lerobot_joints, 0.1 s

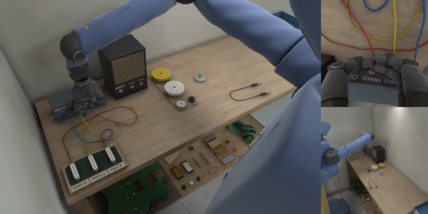R joints 105 2 -113 84 -69 8 88, 818 158 46, 15 -2 -99, 9 100 -1, 0, tips 0 -14 159, 15 7 159, -15 10 160. Torso joints 652. Base. Camera 48 430 821, 52 -48 -71, -68 -74 0
{"j1.pos": 104.8, "j2.pos": 1.6, "j3.pos": -113.0, "j4.pos": 84.5, "j5.pos": -69.2, "j6.pos": 7.7, "j7.pos": 87.9, "grip.pos": 0, "thumb_x.pos": 0.0, "thumb_y.pos": -13.7, "thumb_z.pos": 159.3, "index_x.pos": 15.2, "index_y.pos": 7.4, "index_z.pos": 158.8, "middle_x.pos": -15.2, "middle_y.pos": 10.3, "middle_z.pos": 160.4, "t1.pos": 651.6, "forward.pos": 0.0, "left.pos": 0.0, "turn_left.pos": 0.0}

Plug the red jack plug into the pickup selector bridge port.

{"j1.pos": 104.8, "j2.pos": 1.6, "j3.pos": -113.0, "j4.pos": 84.0, "j5.pos": -69.2, "j6.pos": 7.9, "j7.pos": 87.5, "grip.pos": 0, "thumb_x.pos": 0.0, "thumb_y.pos": -6.3, "thumb_z.pos": 154.8, "index_x.pos": 15.2, "index_y.pos": 4.4, "index_z.pos": 157.1, "middle_x.pos": -15.2, "middle_y.pos": 2.9, "middle_z.pos": 157.2, "t1.pos": 651.6, "forward.pos": 0.0, "left.pos": 0.0, "turn_left.pos": 0.0}
